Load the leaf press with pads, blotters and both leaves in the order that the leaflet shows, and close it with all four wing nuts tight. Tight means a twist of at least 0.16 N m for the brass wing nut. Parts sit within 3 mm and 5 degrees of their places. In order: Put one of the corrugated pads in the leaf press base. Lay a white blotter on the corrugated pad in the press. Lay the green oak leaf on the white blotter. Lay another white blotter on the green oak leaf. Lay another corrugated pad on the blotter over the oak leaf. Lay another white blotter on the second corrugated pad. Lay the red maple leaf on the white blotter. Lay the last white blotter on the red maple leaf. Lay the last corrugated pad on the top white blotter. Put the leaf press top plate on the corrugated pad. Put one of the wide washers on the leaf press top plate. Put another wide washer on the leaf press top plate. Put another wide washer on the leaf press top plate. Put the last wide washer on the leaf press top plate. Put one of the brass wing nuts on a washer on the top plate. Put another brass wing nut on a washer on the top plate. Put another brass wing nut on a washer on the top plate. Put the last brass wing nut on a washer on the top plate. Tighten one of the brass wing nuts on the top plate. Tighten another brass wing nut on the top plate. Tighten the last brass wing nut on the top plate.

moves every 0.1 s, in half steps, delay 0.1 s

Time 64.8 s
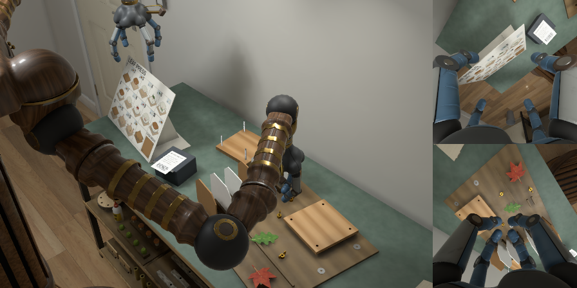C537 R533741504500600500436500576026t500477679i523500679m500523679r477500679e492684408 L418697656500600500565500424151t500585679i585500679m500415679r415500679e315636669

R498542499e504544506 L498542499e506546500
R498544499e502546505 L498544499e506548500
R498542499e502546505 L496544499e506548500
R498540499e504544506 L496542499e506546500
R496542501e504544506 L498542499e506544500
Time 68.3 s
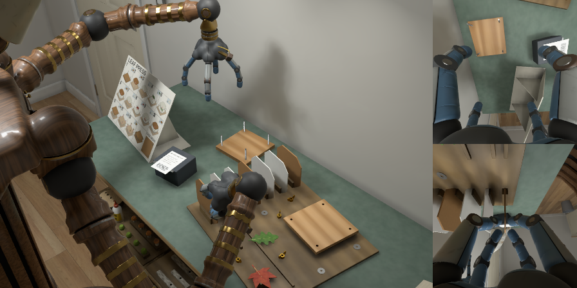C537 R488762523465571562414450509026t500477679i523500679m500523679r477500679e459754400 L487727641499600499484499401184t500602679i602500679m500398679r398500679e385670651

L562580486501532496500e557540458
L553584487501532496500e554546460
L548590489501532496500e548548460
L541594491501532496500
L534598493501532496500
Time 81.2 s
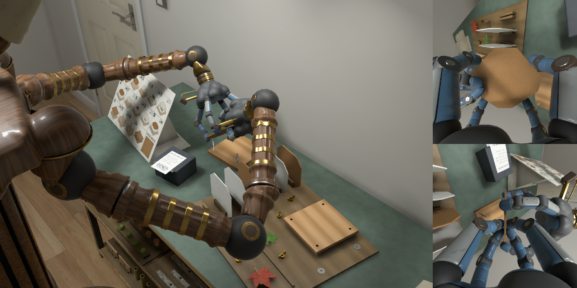C537 R502739588465571562536450578009t500486679i515501679m501515679r486499679e505725448 L496749599534571438414549510136t500579679i578500679m500423679r422500679e370719654

Rt500497500i503499500m499503500r497501500
Rt500491500i509499500m499508500r492501500
hold
Rt500495500i505500500m500505500r495500501
hold
R499496497
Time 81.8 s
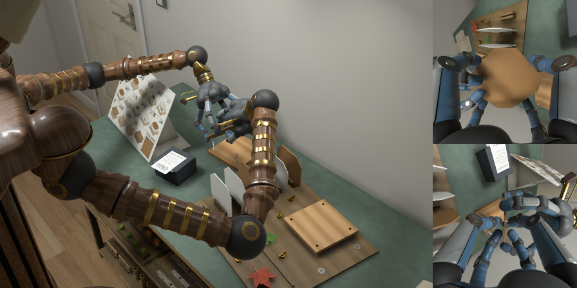C537 R501739588465571562536450578026t500477679i523500679m500522679r478500679e505725449 L496749599534571438414549510136t500579679i578500679m500423679r422500679e370719654

R501490492
R507478481 L495504502
R515462469 L493510508
R517462446506488489500 L491520520503490510500
R514482418516466472500e485506446 L494532536511476529500
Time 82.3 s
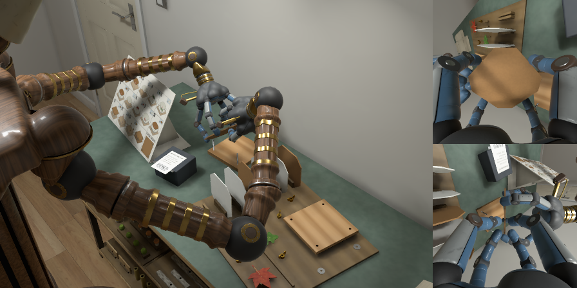C537 R504733582465571562535449578026t500477679i523500679m500523679r477500679e505723446 L496751600533571439413548509136t500579679i578500679m500423679r422500679e370719654

R509504401523452459500e471526431 L499540544517464542500
R500522396524448455500e460542431 L508540545521460543500
R494536401525446454500e452550432 L515540548522458540500
R491544406525446454500 L521538550523456538500
R489552411525446454500 L525538549524454536500
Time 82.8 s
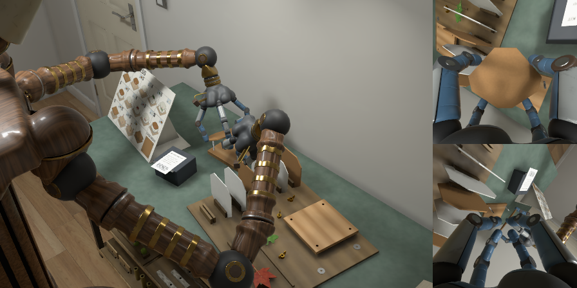C537 R506738556466570562476429567026t500477679i523500679m500523679r477500679e496731427 L498763613521590461403514480136t500579679i578500679m500423679r422500679e377707654

R486558413525446454500 L528538546527452533500e573454460
R482564418523446453500 L530538542530452530500e574458452
R478568423523446453500 L529540538531452526500e577472442
R477566439521452459500 L525540532529458521500e572484440
R479556463515462469500 L515536522523466512500
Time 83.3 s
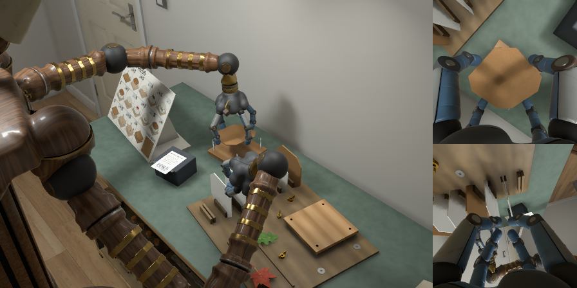C537 R502755533466570563423441524026t500477679i523500679m500523679r477500679e476749412 L505774626504599490420498440136t500579679i578500679m500423679r422500679e396697643

R484536484507476479500 L506522513517478506500
R491514497 L498510506
R496502501499498497500
hold
R498498499
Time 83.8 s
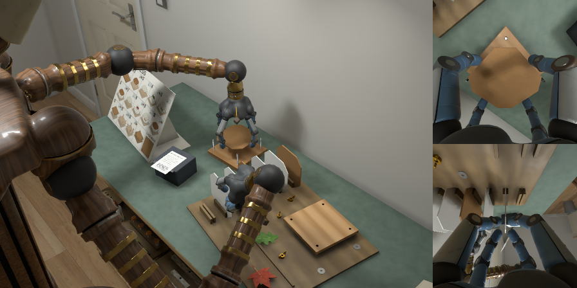C537 R500762530465571562414450509026t500477679i523500679m500523679r477500679e468755410 L507779629500600500429500430136t500579679i578500679m500423679r422500679e403696637

L498498499500500500500
hold
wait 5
Li495502500m501505500
hold
hold
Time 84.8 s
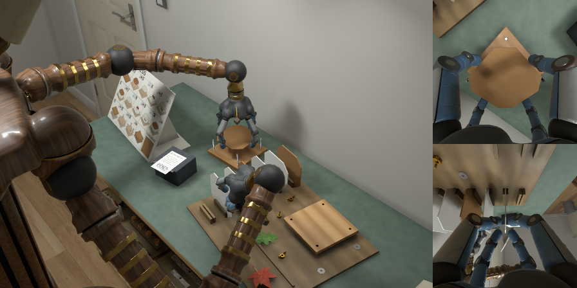C537 R500762530465571562414450509026t500477679i523500679m500523679r477500679e468755410 L507779629500600500429500430136t500579679i578500679m500423679r422500679e403696637

R496506501 L496518501
R493514502e494504500 L496538501
R490520509e492508504 L496544501
R488522517e494514511 L496536499
R488518517e498512512 L496526499i494500500m500505500r505501500
